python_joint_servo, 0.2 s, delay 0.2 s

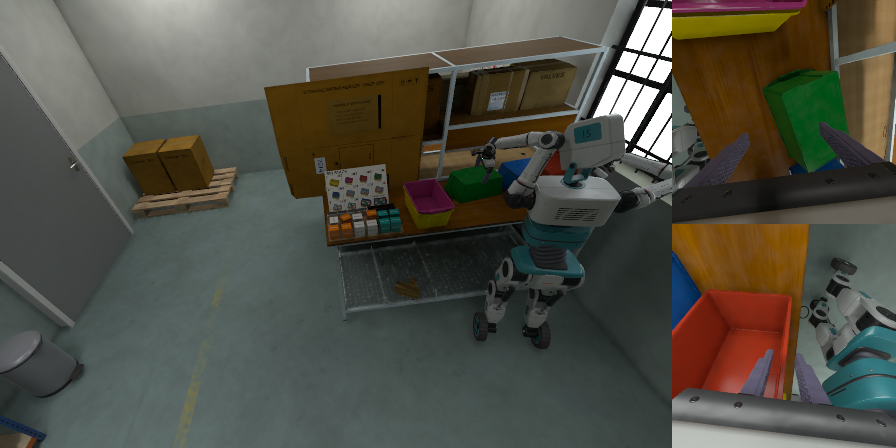R joints 120 69 -110 116 131 -71 122, 370 -176 1073, -8 57 -82, -99 -15 -1, 40. L joints 169 -21 144 121 45 52 46, 407 340 1139, 34 0 -94, 92 23 33, 128. Torso joints 388. Base. Camera -1367 818 2202, 74 21 -64, 19 -98 -9
right.servo_j([2.086, 1.203, -1.927, 2.028, 2.290, -1.238, 2.133])
right.gripper.move(0.040)
left.servo_j([2.945, -0.363, 2.507, 2.119, 0.777, 0.900, 0.807])
left.gripper.move(0.128)
torso.move(0.388)
base.move(0.000, 0.000, 0.000)

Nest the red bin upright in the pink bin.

right.servo_j([2.079, 1.206, -1.931, 2.034, 2.290, -1.224, 2.128])
right.gripper.move(0.000)
